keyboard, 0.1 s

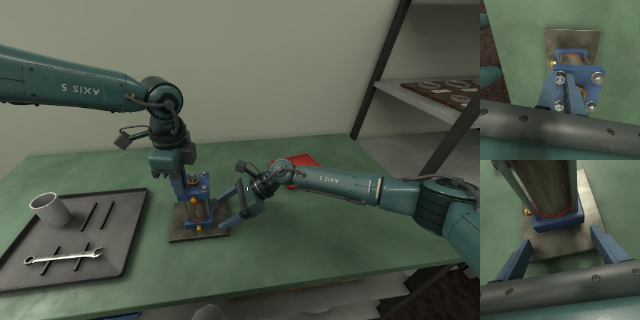R -49 472 377, -78 62 -10, -12 0 99, 85. L -137 337 341, -1 100 -1, 7 1 100, 12. Base. Camera 501, 0 61 80, 100 0 0

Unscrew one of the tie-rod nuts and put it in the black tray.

L> s1 x4
